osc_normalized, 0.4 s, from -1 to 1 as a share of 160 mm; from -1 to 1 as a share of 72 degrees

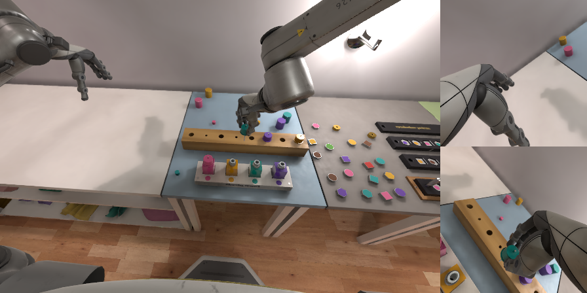R 536 -44 152, 0 0 -100, 92 38 0, 22, tips 15 30 134, 25 68 135, 7 68 135, -11 45 61. L 608 441 234, 0 0 -100, -100 0 0, 104, tips 9 10 133, 25 -112 135, 6 -113 135, -11 -113 131. Base. Camera 131 8 538, 64 5 -77, 7 -100 0

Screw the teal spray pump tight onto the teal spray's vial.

[-0.241, -0.108, 0.076, 0.005, -0.007, 0.508, 0.86, 0.000, 0.000, 0.000, 0.000, 0.000, 0.000, 0.000, 0.000, 0.000, 0.000, 0.007, -0.003, 0.000, 0.000, 0.000, 0.000, 0.000, 0.000, -1.00, 0.000, 0.000, 0.000, 0.000, 0.000, 0.000, 0.000, 0.000, 0.000, 0.000, 0.000, 0.000, 0.000, 0.000, 0.000]
